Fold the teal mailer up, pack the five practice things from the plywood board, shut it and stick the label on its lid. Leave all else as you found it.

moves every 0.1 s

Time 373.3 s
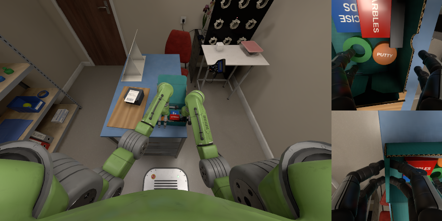C557 R540669342501599517400500505002t519492645i518510646m482510645r482492646e553624257 L500675343494599487494487401120t519568646i518432646m482432647r482568647e473617281 E500557

L504496508
L502494503
L504494500
L506497499
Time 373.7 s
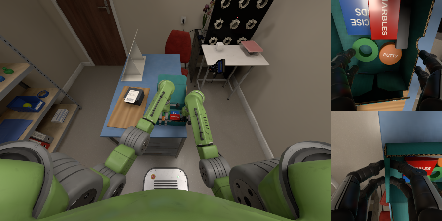C557 R540669342501599517400500505002t519492645i518510646m482510645r482492646e553624257 L501673346494599487494487401120t519568646i518432647m482432647r482568647e474616283 E500557

L508500498
L508500498
hold
hold
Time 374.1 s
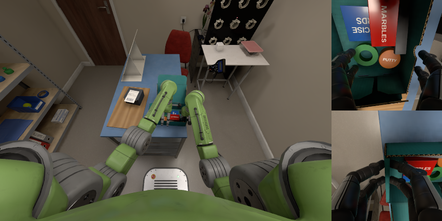C557 R540669342501599517400500505002t519492645i518510646m482510645r482492646e553624257 L504673345494599487494487401120t519568646i518433647m482432647r482568647e476615283 E500557

L500500500
hold
L499500498t500501500i500498500m500498500r500502500
L494500493501500500500
L489501488502500500500t500502500i500497500m500497500r500503500
Re500501500 L485502485502499500500t500502500e489513481
